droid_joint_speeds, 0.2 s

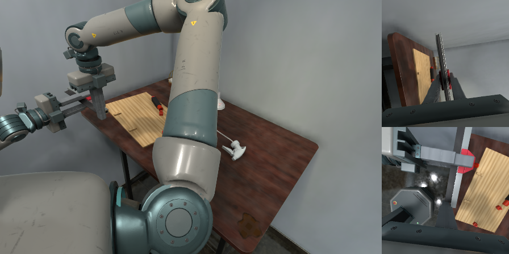R joints 130 20 -121 104 -56 71 28, 553 -77 132, 0 -1 -100, 63 -78 0, 0. L joints 51 35 -55 119 26 -28 126, 672 -26 135, 62 -78 0, 0 0 100, 27. Torso joints 463. Base. Camera -111 -198 565, 76 -24 -60, -25 -97 7

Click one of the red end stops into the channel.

[0.06, 0.07, 0.01, 0.10, 0.01, 0.01, 0.02, 1.00, -0.18, -0.11, 0.26, 0.00, 0.27, -0.11, -0.41, 0.86, 0.002, 0.000, 0.000, 0.00]
